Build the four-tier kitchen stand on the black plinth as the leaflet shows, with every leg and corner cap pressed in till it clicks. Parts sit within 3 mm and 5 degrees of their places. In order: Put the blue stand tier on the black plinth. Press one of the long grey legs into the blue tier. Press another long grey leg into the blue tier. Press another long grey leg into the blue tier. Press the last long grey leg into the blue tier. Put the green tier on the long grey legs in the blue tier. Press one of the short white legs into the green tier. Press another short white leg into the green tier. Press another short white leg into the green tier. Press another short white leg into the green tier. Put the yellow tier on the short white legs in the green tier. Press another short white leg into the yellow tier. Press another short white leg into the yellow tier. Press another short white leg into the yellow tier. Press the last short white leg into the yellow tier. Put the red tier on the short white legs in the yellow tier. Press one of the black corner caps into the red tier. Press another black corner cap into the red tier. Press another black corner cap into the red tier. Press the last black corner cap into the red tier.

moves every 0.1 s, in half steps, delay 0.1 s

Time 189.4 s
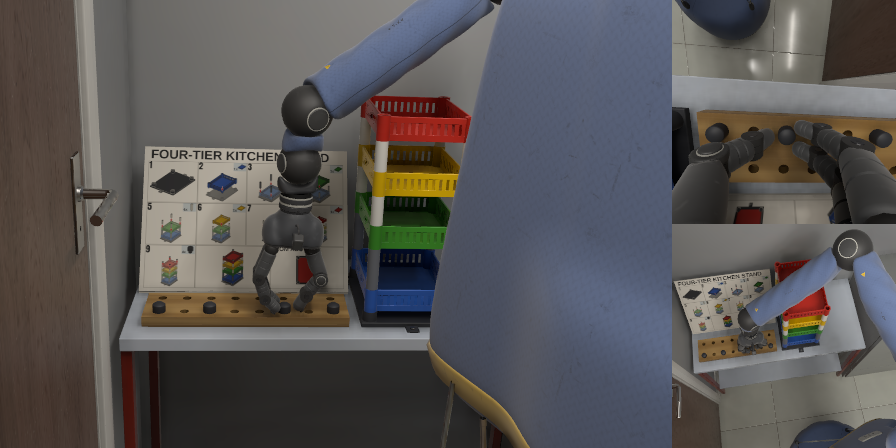C518 R483650586494600499401494490023t500476677i515522678m485522678e573499606

hold
hold
Rt500505500i500495500m500495500
R500502498
Rt500505500i500495500m500494500
Rt500505500i500495500m500494500
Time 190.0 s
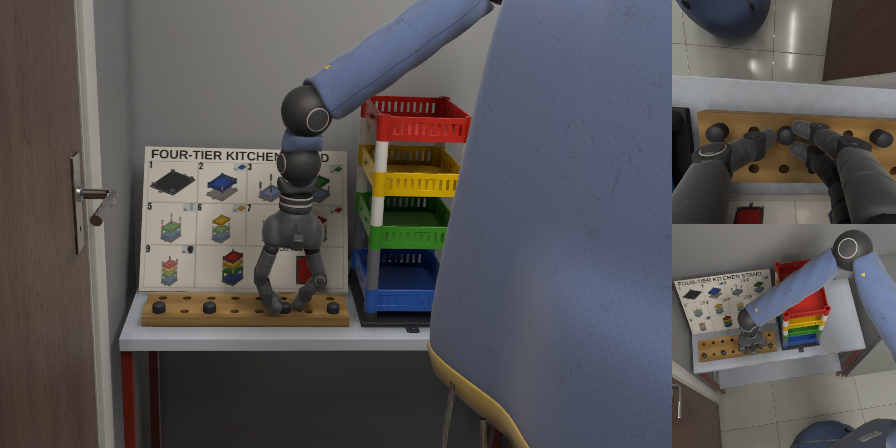C518 R483650586495600499401495490016t500479677i515519678m485518678e573499606

Rt500505500i500494500m500494500
Rt500505498i500496498m500496498
Rt500516492i500488494m500488494
Rt500527486i500480490m500480490
Rt500529485i500478490m500478489
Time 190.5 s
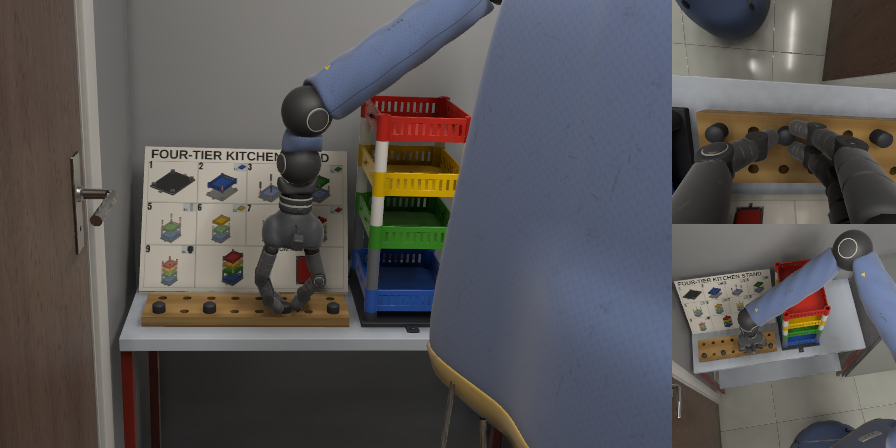C518 R483650586494600499401494490010t500482676i515515677m485515678e573499606

R500500496t500527486m500478490
hold
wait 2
R500492498
R500484498
R500474498
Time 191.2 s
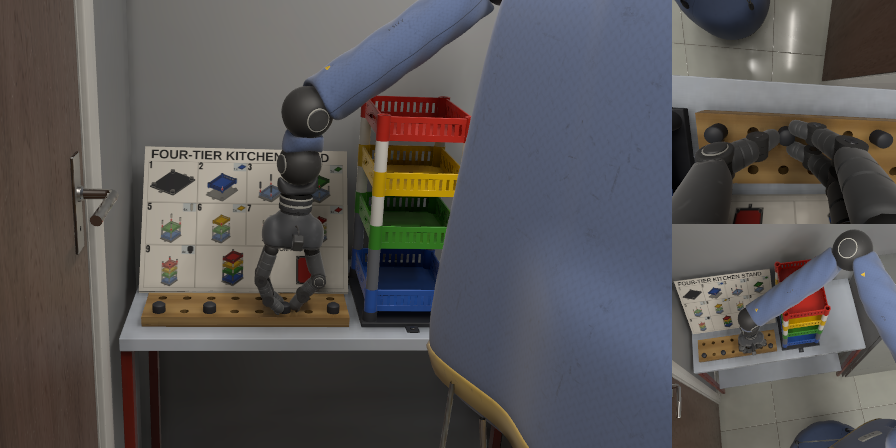C518 R483650586494600499401494490009t500483675i515515677m485514677e573499606

R500464498
R502444502
R506426506e520452495
R515402509e534434494
R519382515e548424493
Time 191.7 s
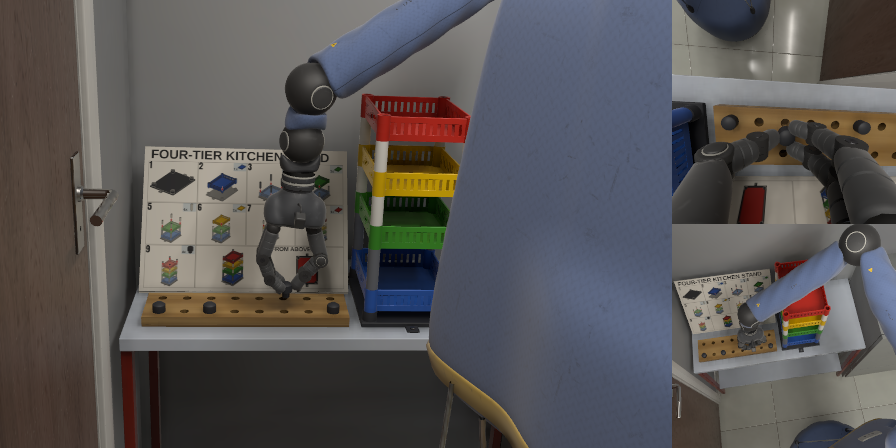C518 R483638587494600499401494490009t500483675i515515677m485514677e577490606

R523372519e554422491
R523372517e553422487
R523370519e553424483
R521370519e551426479
R523370519e551430477
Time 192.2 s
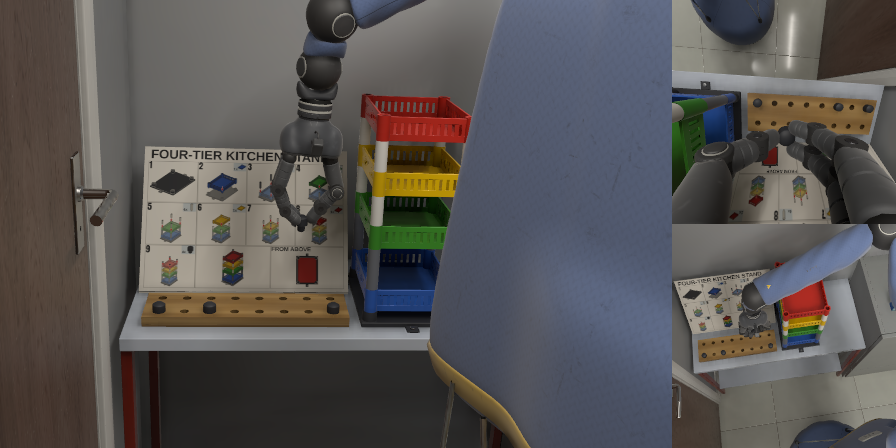C518 R490605591493600499401493490009t500483675i515515677m485514677e592468603

R523368519e549432473
R523368519e547434471
R523370521e544438470
R527374525e546442467
R536378532e550446467
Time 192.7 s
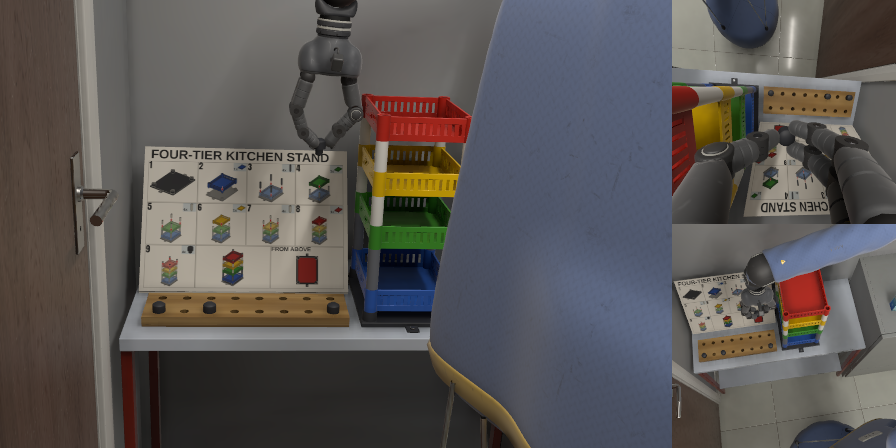C518 R496571597493600499401493490009t500483675i515515677m485514677e607449595

R555394547e561456475
R573416562e569468482
R588448573e574484494
R594472579e572496500
R597488583e570504504
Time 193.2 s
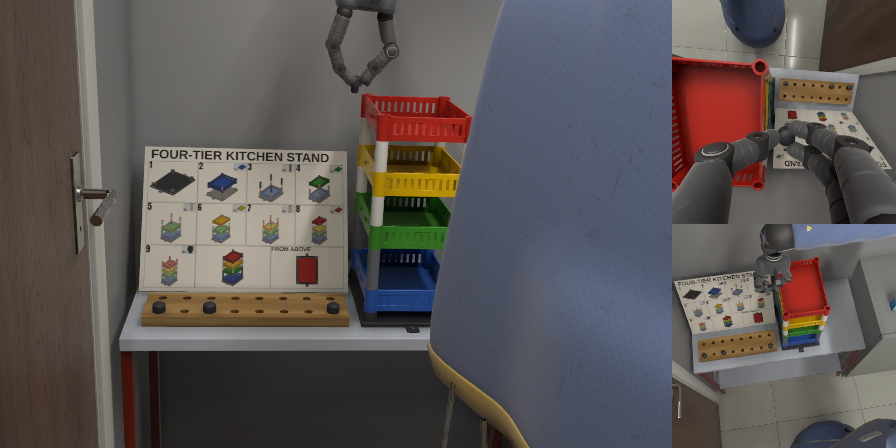C518 R513546611493600499401493490009t500483675i515515677m485514677e626438589

R597494583e568510504
R599498581e564512504
R596500579e558512503
R588500573e550512503
R578504564e540514506
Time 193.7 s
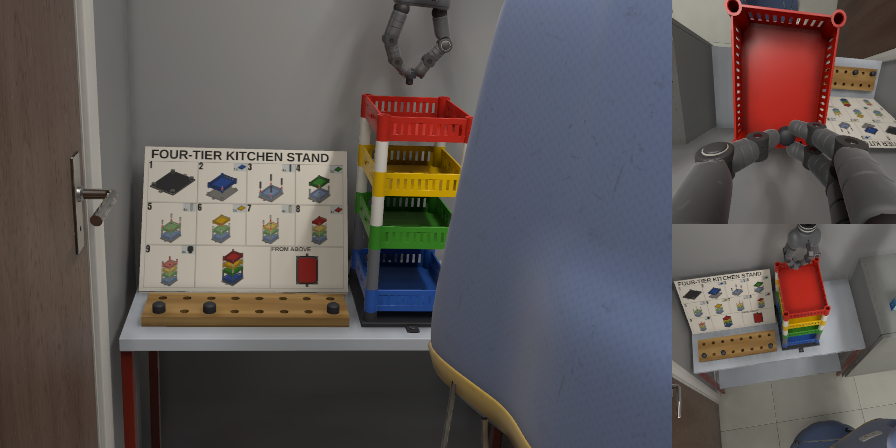C518 R540545634493600498401493490009t500483675i515515677m485514677e646440589

R561512551e528514506
R544516538
R525516521
R512514507e509524518
Re505522516
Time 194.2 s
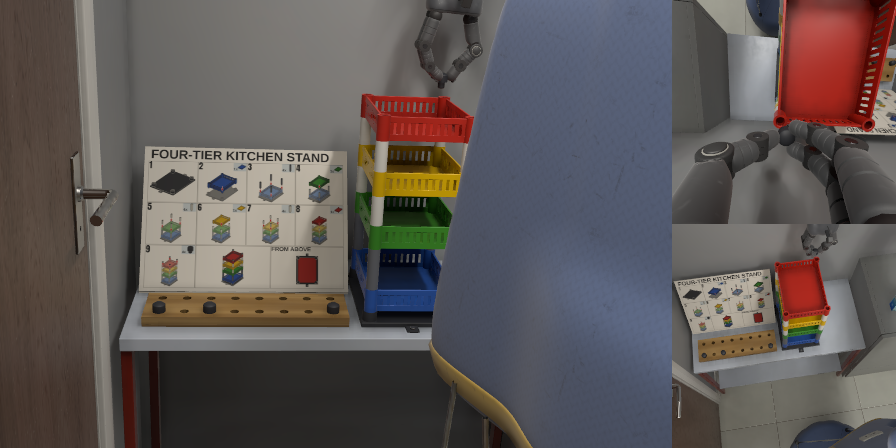C518 R555549647494600499401494490009t500483675i515515677m485514677e654443590

R500502498
R498496496
hold
hold
hold
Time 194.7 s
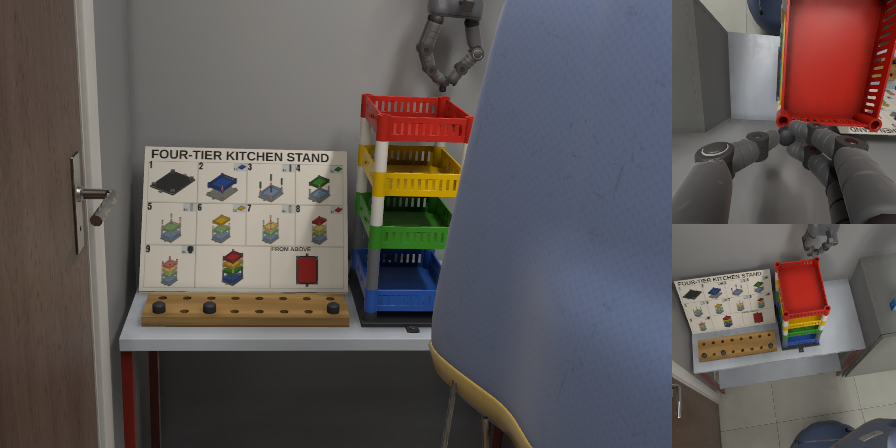C518 R556550648494600499401494490009t500483675i515515677m485514677e655445592

hold
R500498494
R501500490
R501500488
R501500488
R501500488
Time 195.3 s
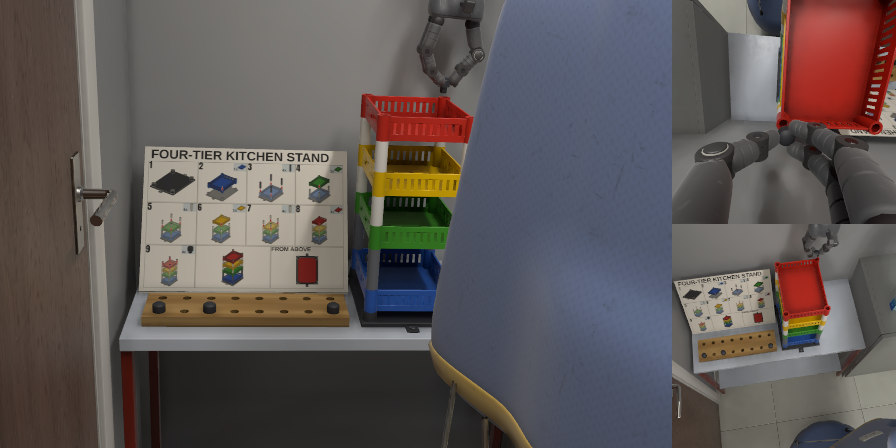C518 R556551646494600499401494490009t500483675i515515677m485514677e656446592

R503502488
R502504492
R500506494
R500506496
R500506496
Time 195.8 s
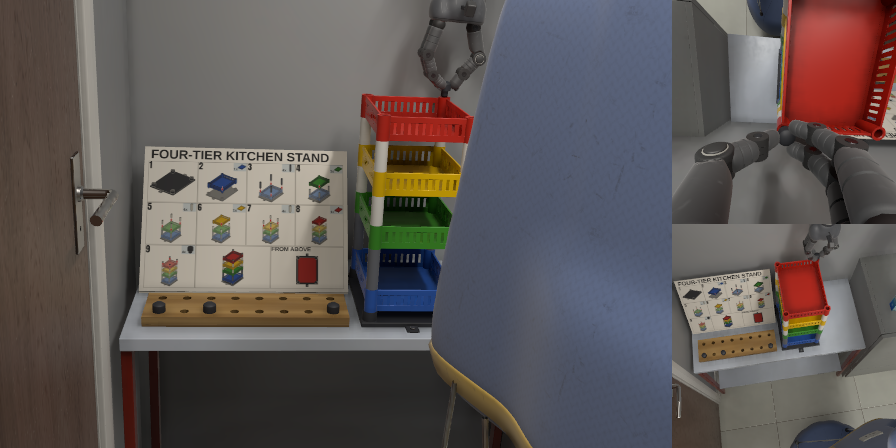C518 R556553645494600499401494490009t500483675i515515677m485514677e657447592

R500508496
R500508496
R500508496
R500508496t500526488i500477490m500477490
R500508496
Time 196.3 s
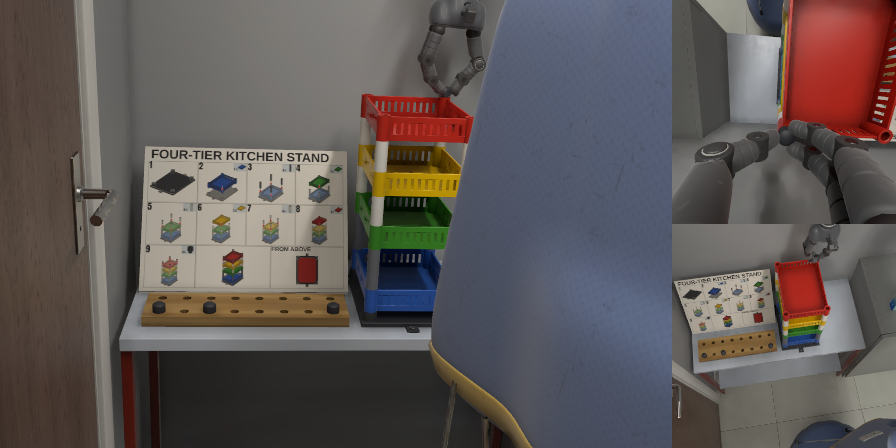C518 R557555645494600499401494490009t500483675i515515677m485514677e657448593

R498508498
R498512498
R500516498
R500516496
Rt500527486i500479490m500478490
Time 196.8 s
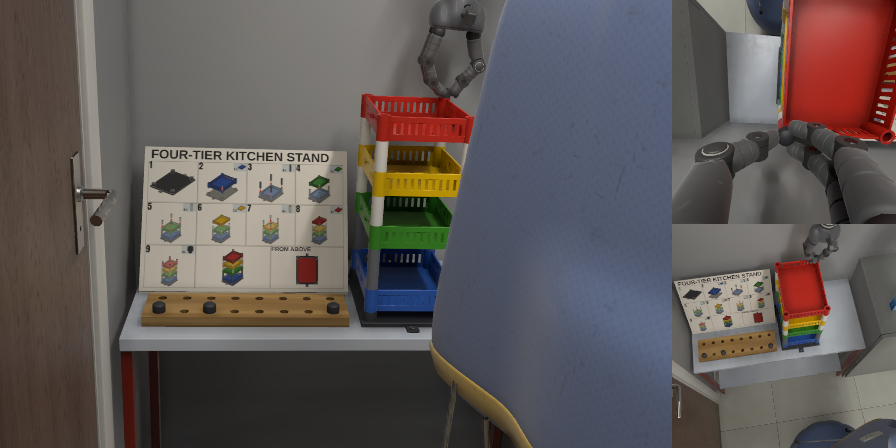C518 R557556645494600499401494490009t500483675i515515677m485514677e658449594

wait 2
R498506496t500514494i500489496m500489496
R498498496t500500501i500499500m500499500e496496498
R498498496t500498500i500501500m500501500
Rt500498500i500502500m500502500
R500498496t500497500i500503500m500504500
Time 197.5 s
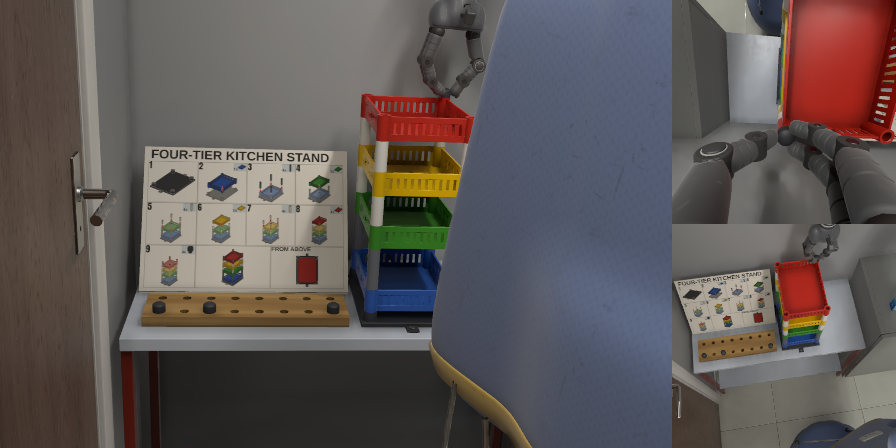C518 R556556645494600499401494490013t500481676i515516677m485515678e657448593

Rt500498500i500503500
Ri500503500
Rt500500499
Rt500500499m500502500
Rt500499500i500502500m500503500
Rt500498501
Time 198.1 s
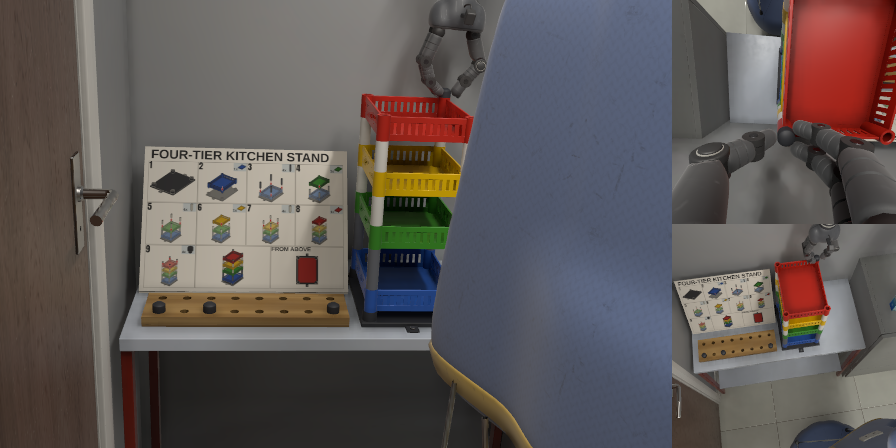C518 R557556645494600499401494490019t500479675i515521677m485520678e657448593

R500496496
Rt500498501i500501501
hold
R498492496
R498486496
R498474496
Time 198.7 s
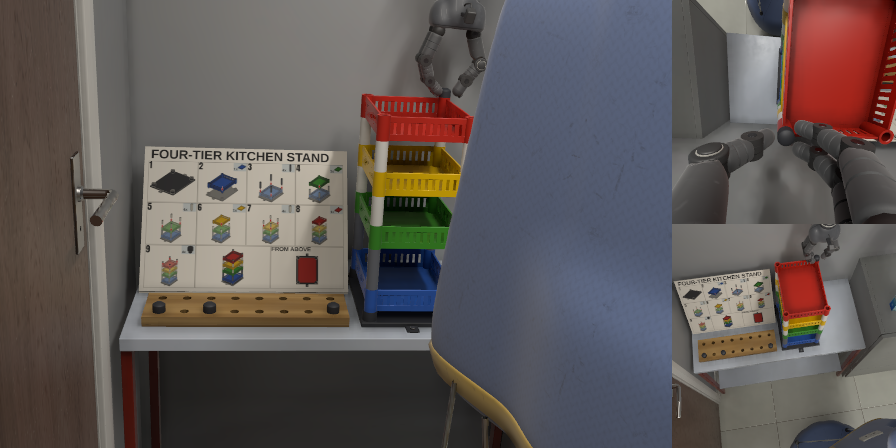C518 R557555645494600499401494490023t500476676i515523678m485522678e657448593

R500462498
R492452492
R473448481
R444454465e457476490
R413466449e436478494
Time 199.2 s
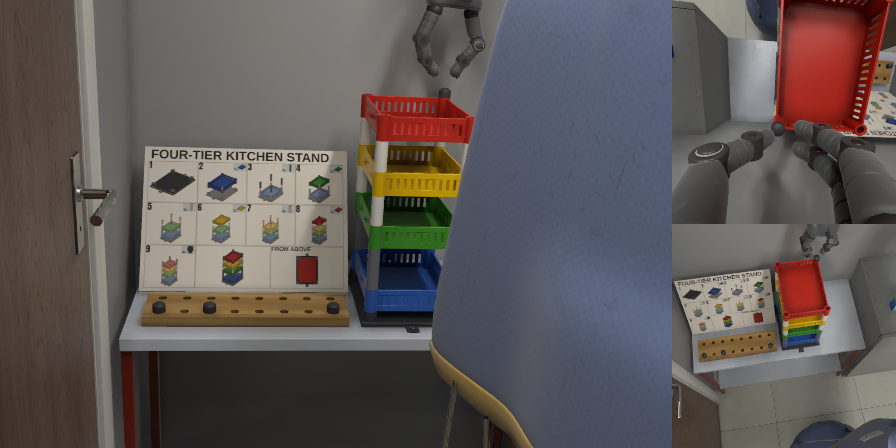C518 R553545642494600499401494490023t500476676i515523678m485522678e656444590

R394480436e424486500
R388492432e420492504
R388498432e418498506
R388500432e416502505
R390510432e414508505
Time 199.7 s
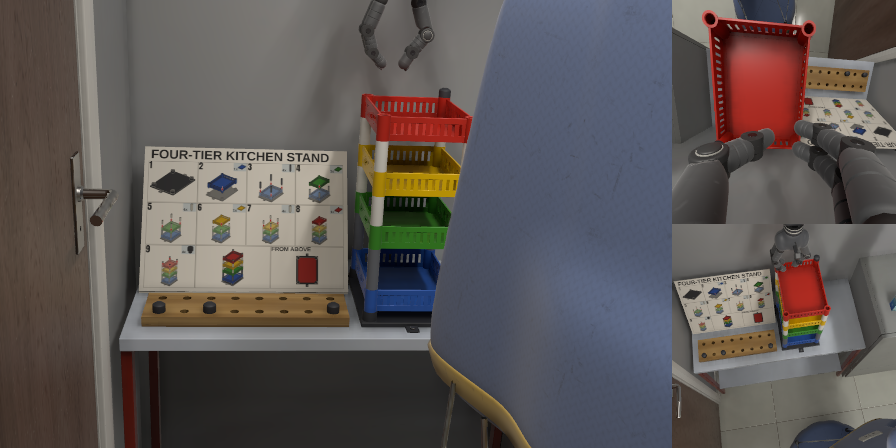C518 R524541626495600499401495490023t500476676i515523678m485522678e635438589

R392524434e412516509
R398544437e415526515
R407564443e419538518
R417584448e425550524
R427598456e429558528
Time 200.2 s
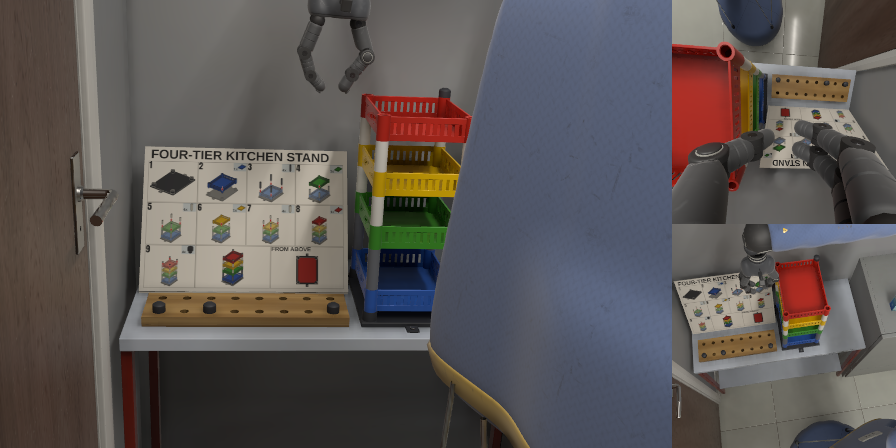C518 R497553610495600499401495490023t500476676i515523678m485522678e610442591

R438604459e433562528
R440606461e433566526
R440608461e431568522
R440608461e427570518
R440608461e427574514
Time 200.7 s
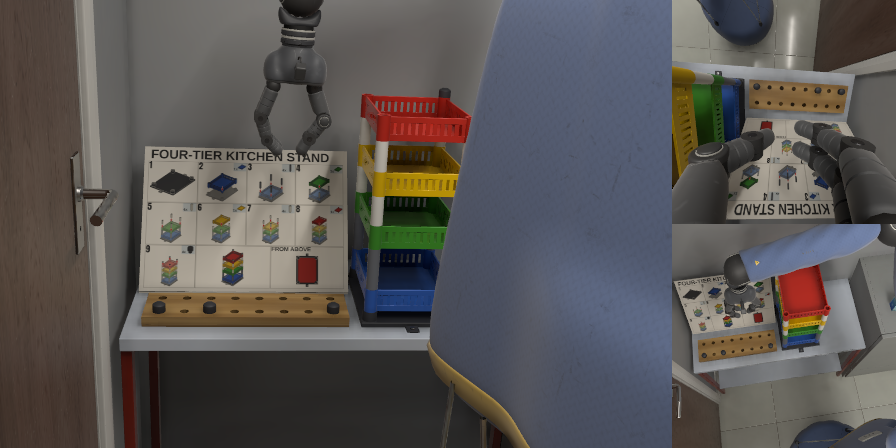C518 R479582600495600499401495490023t500476676i515523678m485522678e590457596

R440608463e426576510
R440608463e422580504
R440608463e424580500
R442608463e426582496
R442608463e425586492
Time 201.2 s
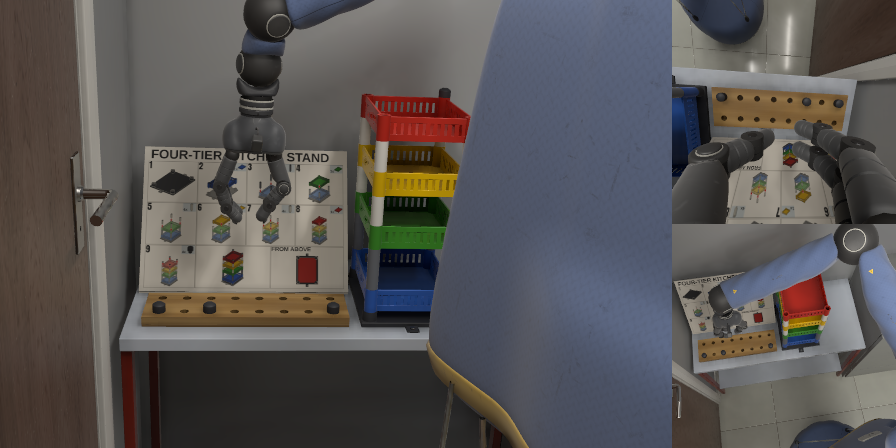C518 R463612590495600498401495490023t500476676i515523678m485522678e569476597

R446602467e431582488
R452592473e439578487
R463578478e453564489
R475564485
R485548491
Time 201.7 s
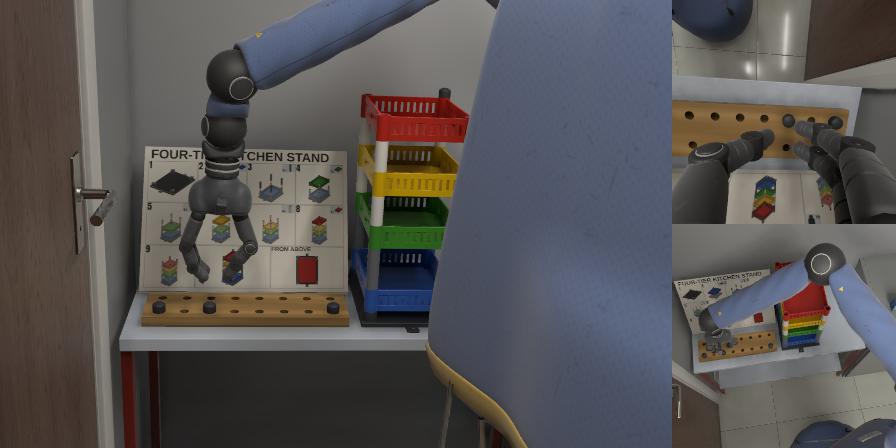C518 R450637583495600498401495490023t500476676i515523678m485522678e551496593

R494530496
R498516496
hold
hold
hold
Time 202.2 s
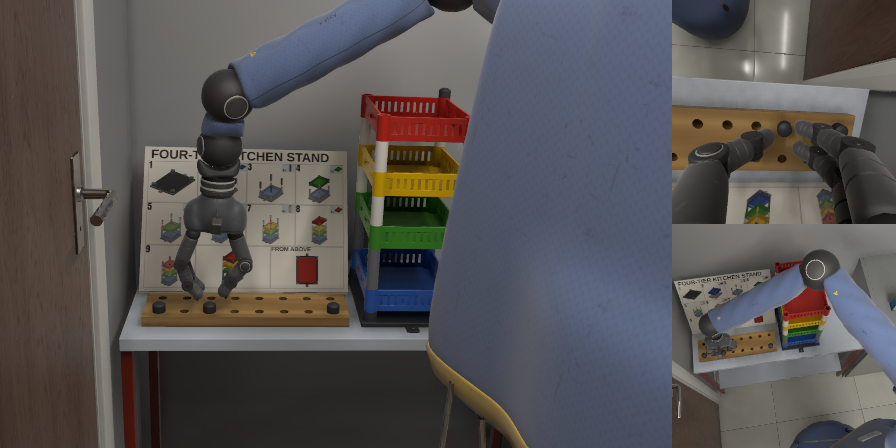C518 R448643582494600499401494490023t500476676i515523678m485522678e548502593

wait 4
R500498498
hold
R500500500
hold
hold
hold
R500506498
R500516496
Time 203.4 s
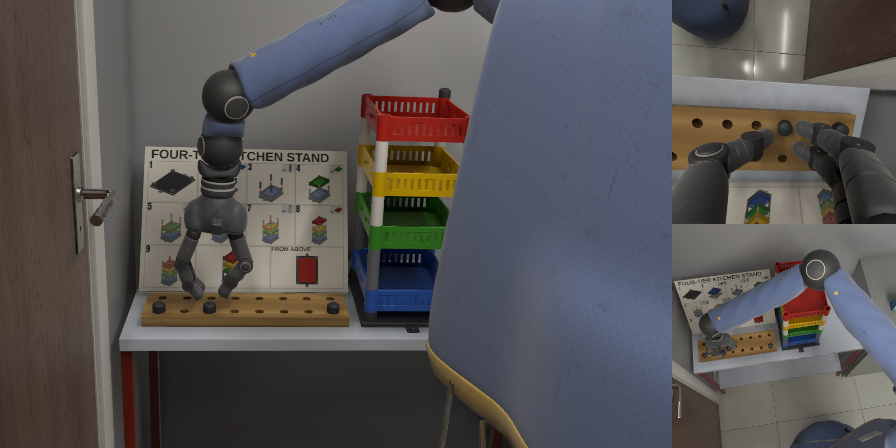C518 R448643582494600499401494490023t500476676i515523678m485522678e548502593

R500522496
R500524498
R500520500
R500514498t500503500i500495500m500496500
R500506498t500504500
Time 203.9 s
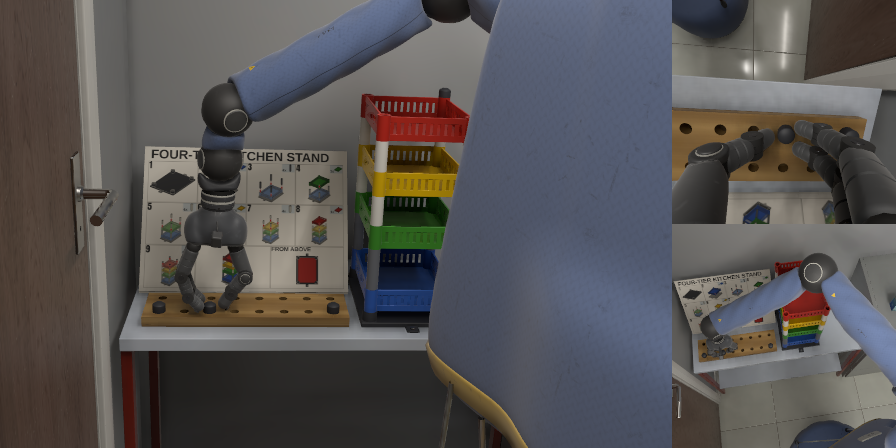C518 R448650582494600499401494490023t500476676i515522678m485522678e547507593

R502502498t500504500i500494499m500496500
Rt500504500i500494499m500496500
R500502496t500504500i500495500m500496500
Rt500499500i500501500m500496500
Rt500505499i500496499m500497499
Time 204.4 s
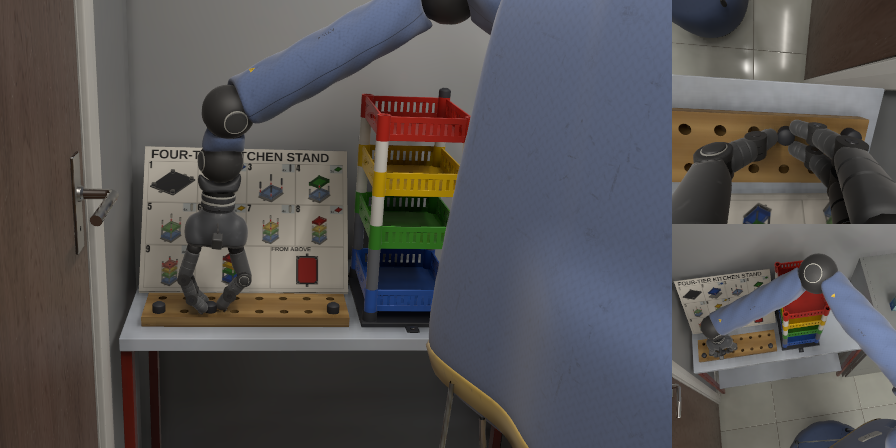C518 R448650582494600499401494490014t500480677i515517679m485517678e547507593

Rt500516493i500487494m500489495
Rt500526487i500479490m500481491
R500500498t500528485i500477489m500479490
R500494498t500527486i500478490e496496496
R500486498t500526487m500479491
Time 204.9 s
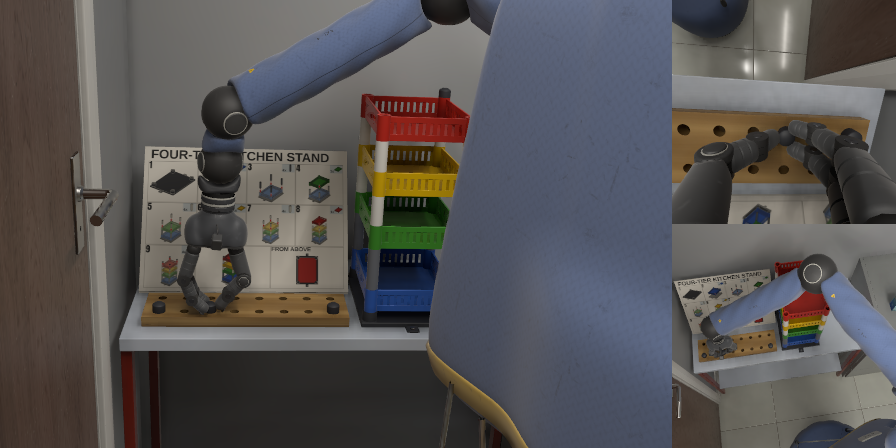C518 R448650582494600499401494490009t500483675i515515677m485515677e547507593

R500472496
R502462498
R510446499
R522430501
R540410504e545436514
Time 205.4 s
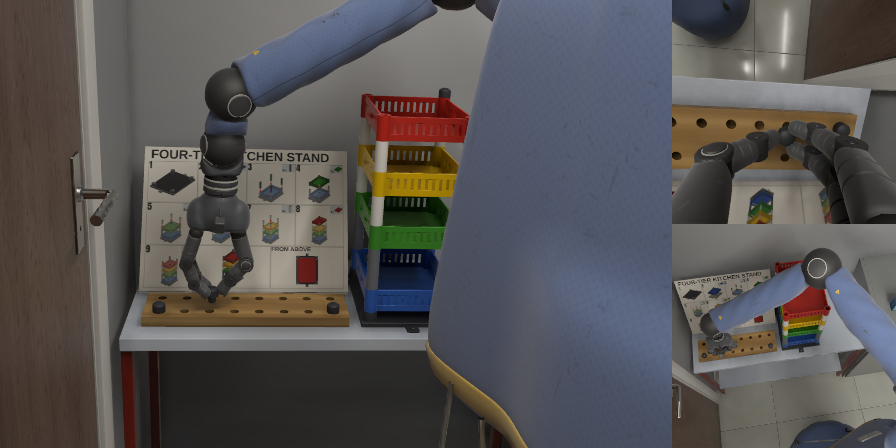C518 R450641582494600499401494490009t500483675i515515677m485515677e549501593

R554394505e557420513
R562386505e569418514
R564384504e573422512
R564384506e575424510
R564384504e576426506
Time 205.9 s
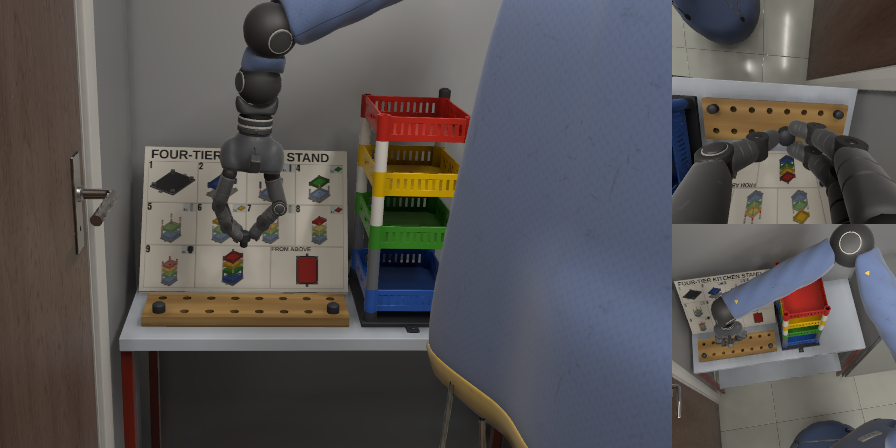C518 R465612584493600500401493490009t500483675i515515677m485515677e567480597

R564384504e576428500
R566384504e578430496
R566384506e580432492
R564384504e579434488
R564384504e579438484
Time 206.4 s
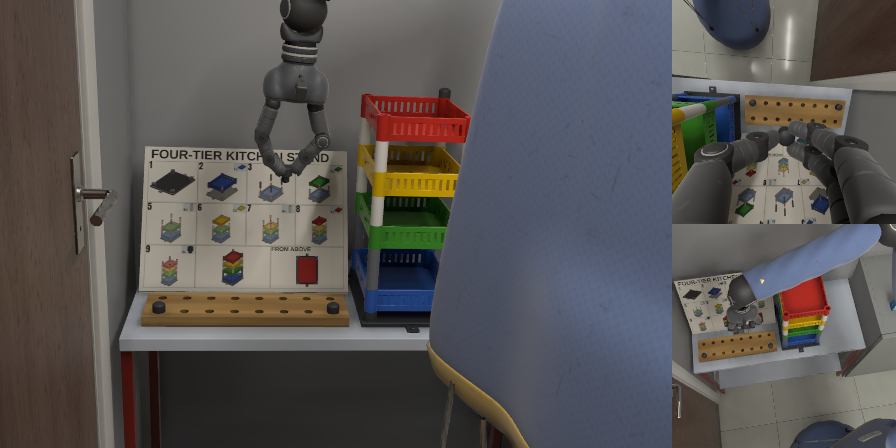C518 R483582586493600500401493490009t500483675i515515677m485515677e590459597

R566384504e579440482
R572390506e585444481
R583398508e591450481
R597412509e601462482
R609430510e611474486
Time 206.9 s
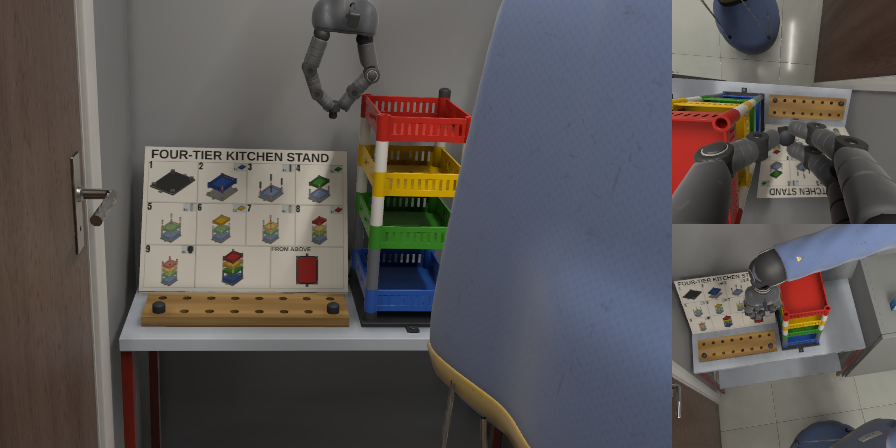C518 R504553588493600500401493490009t500483675i515515677m485515677e615443592

R621456511e618488492
R627476511e622500495
R629490511e624510495
R627496511e622518493
R617502510e612522492
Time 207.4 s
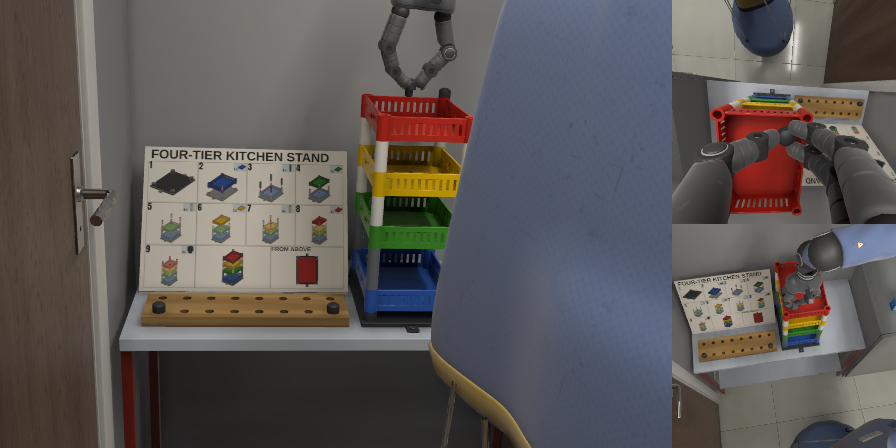C518 R537545591493600500401493490009t500483675i515515677m485515677e648440589

R603506508e596524491
R580512506e576524494
R560516505
R536516502
R516516499
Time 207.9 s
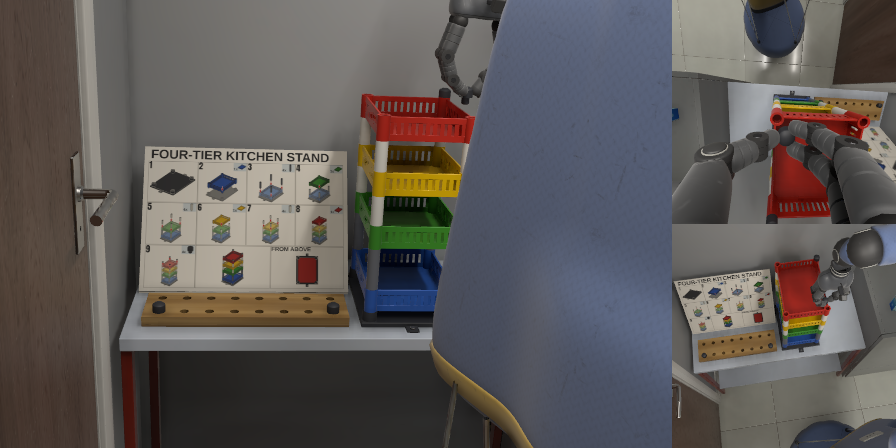C518 R560548594493600499401493490009t500483675i515515677m485515677e673446586

R504508498
hold
hold
R500498496
hold
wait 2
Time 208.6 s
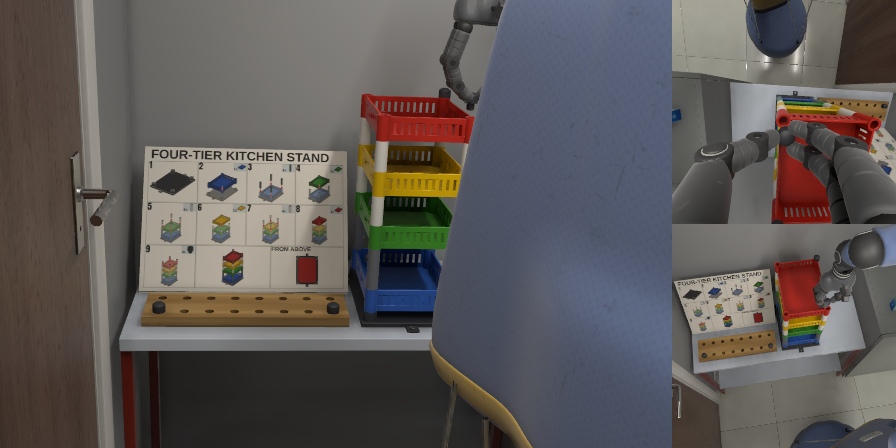C518 R561550594494600499401494490009t500483675i515515677m485515677e674447587

hold
hold
R498496496
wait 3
R500498494
R501500490
R501502488
R501502488
